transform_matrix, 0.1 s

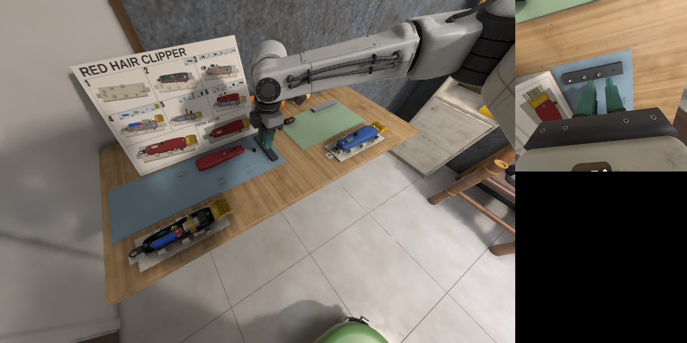R 847 -48 908, 0 1 -100, -100 0 0, 20. Base. Head -28 54. Camera 506 161 1301, 51 -27 -81, -47 -88 0
matrix: 0.001 -1.000 -0.001 0.847 -1.000 -0.001 0.007 -0.048 -0.007 0.001 -1.000 0.908; gripper: 0.020
base: 0.000 0.000 0.000
head: -0.488 0.950

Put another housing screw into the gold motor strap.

matrix: 0.025 -1.000 -0.006 0.848 -1.000 -0.025 -0.001 -0.051 0.001 0.006 -1.000 0.895
base: 0.000 0.000 -0.001
